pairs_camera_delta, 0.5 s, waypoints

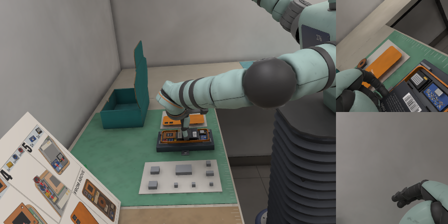R 84 -357 816, -39 82 -43, -91 -26 32, 81, tips 13 -10 103, 18 89 104, 3 90 105. L 63 73 890, 18 89 42, -5 43 -90, 30, tips 13 -11 91, 13 -69 92, 5 -38 53. Camera 480, -8 -90 -42

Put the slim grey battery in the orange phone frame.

R: position x=+0 y=+0 z=+0 rotation rx=+0.0 ry=-0.1 rz=+0.0 | L: position x=-1 y=+3 z=+0 rotation rx=+0.0 ry=-0.1 rz=+0.0 grip=-1 thumb thumb_x=-1 thumb_y=+0 thumb_z=+0 index index_x=+0 index_y=+1 index_z=+0 middle middle_x=+0 middle_y=+0 middle_z=+0
